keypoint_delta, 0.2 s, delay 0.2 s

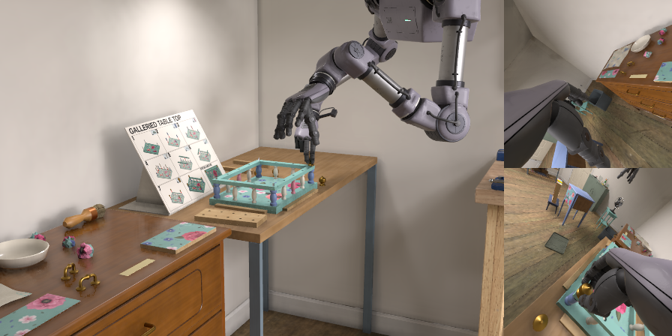R 201 495 2233, 1 100 1, -26 1 -97, 16, tips 14 31 124, 22 63 125, 5 62 125, -12 41 57, -27 38 53. L 107 289 1540, -4 94 -35, 77 26 59, 96, tips 15 12 123, 26 -105 124, 5 -106 125, -16 -106 122, -40 -102 103. Base. Camera 604, 0 23 97, 100 1 0

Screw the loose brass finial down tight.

R499500498509500475489500525t508539480i498480492m500482490r500502498l500502498 L500500500500499499500499499 B500500500
